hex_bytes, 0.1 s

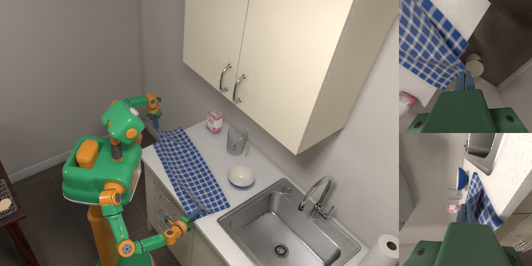R 100 1524 1030, 58 19 79, -11 98 -16, 1. L -158 1511 1601, 12 99 7, -96 10 25, 2. Camera 1597, 5 69 72, 100 -7 0

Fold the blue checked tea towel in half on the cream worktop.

7F08277ED8137ED7F8FFF81481C81D800802813FFF
